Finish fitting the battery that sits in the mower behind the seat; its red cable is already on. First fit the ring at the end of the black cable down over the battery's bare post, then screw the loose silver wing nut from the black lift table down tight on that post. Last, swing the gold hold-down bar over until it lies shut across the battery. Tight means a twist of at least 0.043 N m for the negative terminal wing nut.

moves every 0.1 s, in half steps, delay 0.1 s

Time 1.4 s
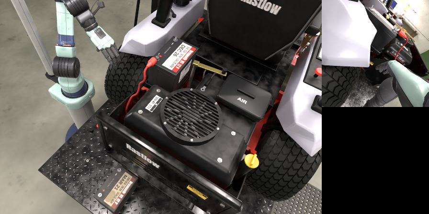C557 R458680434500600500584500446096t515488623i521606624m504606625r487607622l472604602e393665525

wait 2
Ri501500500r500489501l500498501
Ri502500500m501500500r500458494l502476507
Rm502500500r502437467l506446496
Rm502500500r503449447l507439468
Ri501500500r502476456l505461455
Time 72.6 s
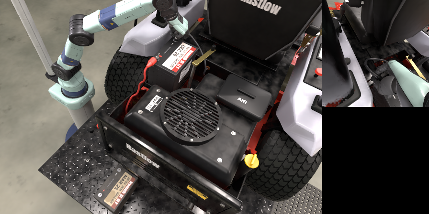C557 R529659451478595524598521507003t515557618i523559624m504592628r486527582l478542550e433655442

hold
R500492502502498504500
R500486502501498508500
R500482502501498508500
R498482500
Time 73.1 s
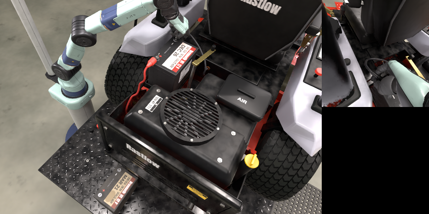C557 R529657451476594524597523507003t515557618i523559624m504592628r486527582l478542550e438658443

R498480500
R500482500
R500488502
hold
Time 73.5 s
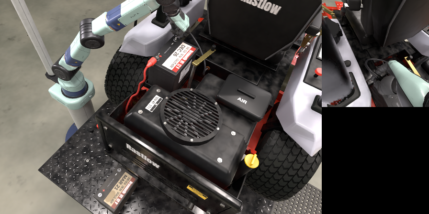C557 R529654451474594524597525507003t515557618i523559624m504592628r486527582l478542550e444661444

R498496502
hold
hold
hold
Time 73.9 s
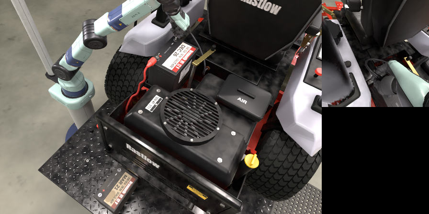C557 R529653451474594524597525507003t515557618i523559624m504592628r486527582l478542550e445662445

hold
R500502500
R500506500
R500508500502498502500
R498508502
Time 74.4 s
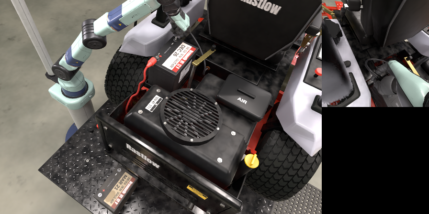C557 R529654451474593524597525507003t515557618i523559624m504592628r486527582l478542550e444661444

R500506502
R498506502
R500506500
R498508500
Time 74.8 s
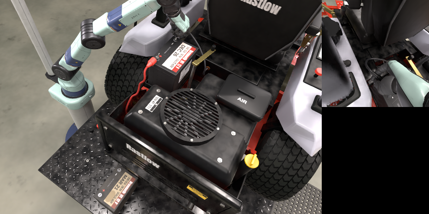C557 R529656451473593525596526507003t515557618i523559624m504592628r486527582l478542550e442660443

R498510500
R500510500
R500512500
R500510500
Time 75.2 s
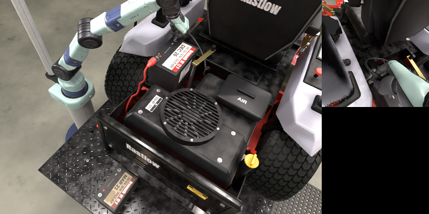C557 R529658451473593524596526507003t515557618i523559624m504592628r486527582l478542550e440659443

R498510502
R500510502
R500508500
R500508500
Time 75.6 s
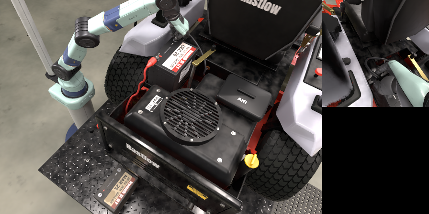C557 R529659451473593524596526507003t515557618i523559624m504592628r486527582l478542550e437658442

R498506500
R498508500
R500500500500500500500
hold
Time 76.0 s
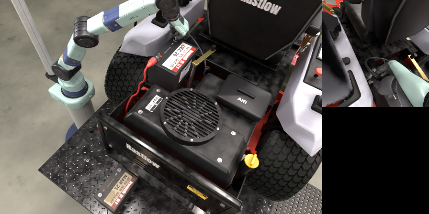C557 R529660451474593524596525507003t515557618i523559624m504592628r486527582l478542550e437658442

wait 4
R498500500
R498504500
R498506500
R498510500
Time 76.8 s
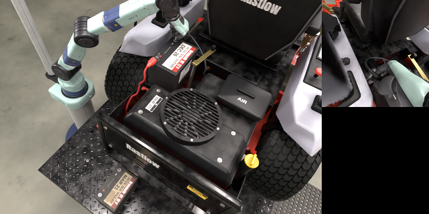C557 R529660451474593524597525507003t515557618i523559624m504592628r486527582l478542550e437657442

hold
R498508500
R498506500
hold
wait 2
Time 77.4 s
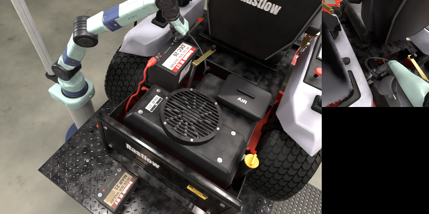C557 R529660451474594524597525507003t515557617i523559624m504592628r486527582l478542550e436657442

hold
R498504500
R498502500
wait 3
R498500500
R498498500
R498496500
R498494500
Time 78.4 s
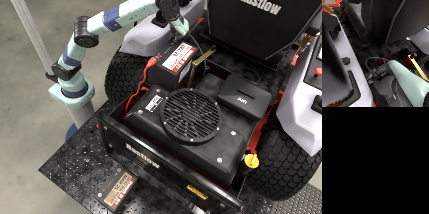C557 R529660451474593524596526507003t515557617i523559624m504592628r486527582l478542550e437658442

hold
R498494500
hold
hold
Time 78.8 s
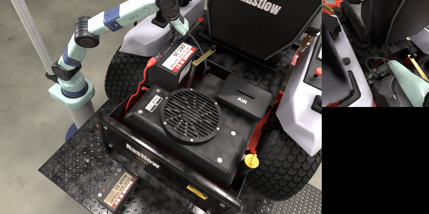C557 R529659451473593524596526507003t515557617i523559624m504592628r486527582l478542550e437658442

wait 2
R500500500
R500502500
R500504500
R498506502
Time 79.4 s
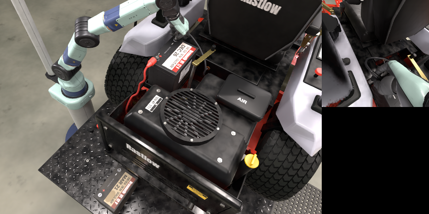C557 R529659451474593524596526507003t515557617i523559624m504592628r486527582l478542550e437658442

R498506502
hold
R498504502502498500500
hold
hold
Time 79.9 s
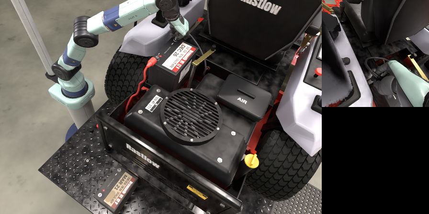C557 R529660451474594524597525507003t515558617i523559624m504592628r486527582l478542550e437657442

R498502500
R498500500
hold
R498498502
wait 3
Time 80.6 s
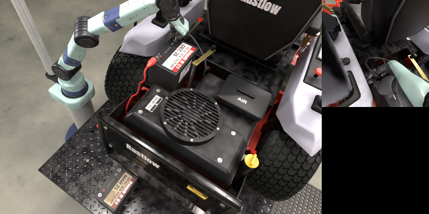C557 R529659451474593524596525507003t515557617i523559624m504592628r486527582l478542550e437658442

R500498500
R500496500
hold
hold
hold
